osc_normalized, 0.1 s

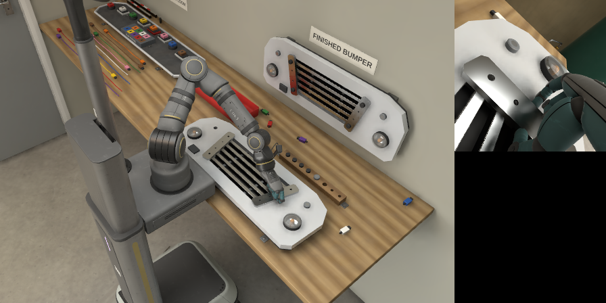R 309 -258 50, 2 0 -100, -23 -97 0, 20, tips 14 17 91, 14 61 91, 6 38 52. Base. Camera -377 -865 1162, 44 56 -70, 78 -62 0

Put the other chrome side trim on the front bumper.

[0.000, 0.000, 0.000, 0.000, 0.000, 0.000, 0.42, -0.005, -0.007, 0.000, -0.005, 0.010, 0.000, 0.000, 0.000, 0.000, 0.000, 0.000, 0.000]
